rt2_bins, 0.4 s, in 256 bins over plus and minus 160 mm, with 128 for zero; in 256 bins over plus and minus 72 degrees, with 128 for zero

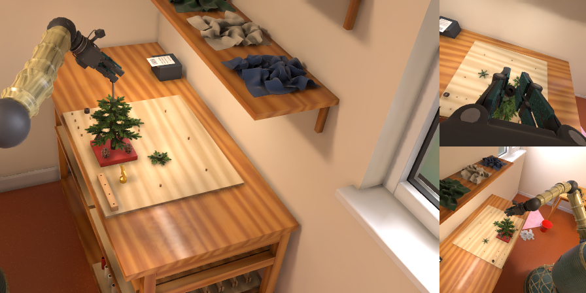R 734 100 1178, 68 18 -71, 25 -97 0, 21. Camera 699 -1456 2084, 21 77 -61, 98 -18 12

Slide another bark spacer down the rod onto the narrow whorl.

0 128 128 108 128 128 128 254
